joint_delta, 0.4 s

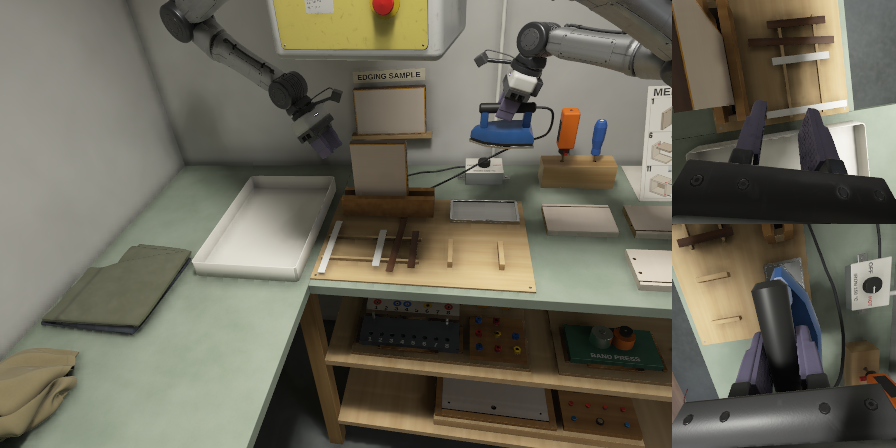R joints 20 55 -53 126 61 -75 -45, 313 -200 298, -7 34 -94, 98 21 0, 25. L joints 50 65 -127 136 13 -30 6, 130 188 256, -4 -56 -83, -100 8 0, 34. Torso joints 668. Base. Camera -798 -334 778, 70 41 -58, 42 -90 -13

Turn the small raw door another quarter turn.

R501501501502501498502475 L476512521453482588510500 B500500500
